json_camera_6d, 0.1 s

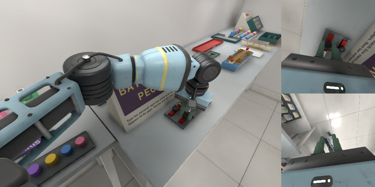R 437 206 157, -2 76 65, 63 51 -58, 26. L 180 81 513, -1 76 65, -78 -41 47, 22. Base. Head 21 40. Camera 1242, 0 -76 -65
{"right": {"position": [0.437, 0.206, 0.157], "rotation": [0.773, -0.404, 0.489, 0.634, 0.511, -0.580], "gripper": 0.026}, "left": {"position": [0.180, 0.081, 0.513], "rotation": [-0.622, 0.509, -0.596, -0.783, -0.410, 0.468], "gripper": 0.022}, "base": [0.000, 0.000, 0.000], "head": [0.367, 0.705]}

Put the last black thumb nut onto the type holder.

{"right": {"position": [0.437, 0.205, 0.157], "rotation": [0.773, -0.405, 0.489, 0.634, 0.511, -0.580], "gripper": 0.026}, "left": {"position": [0.180, 0.084, 0.513], "rotation": [-0.858, 0.324, -0.398, -0.514, -0.562, 0.648], "gripper": 0.000}, "base": [0.000, 0.000, 0.000], "head": [0.366, 0.705]}
